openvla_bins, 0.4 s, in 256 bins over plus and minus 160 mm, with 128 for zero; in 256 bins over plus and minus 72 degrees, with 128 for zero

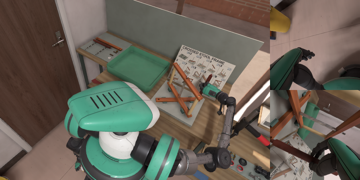R 488 -30 1110, 19 -50 84, -97 -20 10, 15, tips 15 32 124, 24 62 125, 7 63 125, -10 43 56, -22 42 51. L -433 659 1398, 39 73 57, 92 -25 -31, 96, tips 15 12 123, 21 -106 124, 4 -106 125, -13 -107 122, -28 -104 102. Base. Camera 1829, 6 -66 -75

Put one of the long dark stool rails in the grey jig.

126 131 126 128 128 128 1 128 128 128 128 128 128 128 128 128 128 128 128 128 128 128 128 128 128 128 128 128 255 128 128 128 128 128 128 128 128 128 128 128 128 128 128 128 128 128 128
